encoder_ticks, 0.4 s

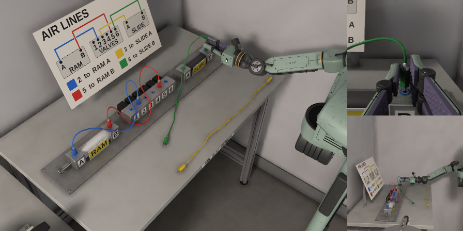R joints 86 104 -109 113 -42 -30 -39, 849 -232 914, 100 7 0, 7 -100 0, 13. Torso joints 558. Base. Camera 43 858 1879, 47 -51 -72, -73 -68 0
3026,3229,804,3332,1575,1712,1609,13,558,0,0,2048

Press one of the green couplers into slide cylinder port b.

3021,3201,791,3324,1553,1708,1604,0,558,0,0,2048
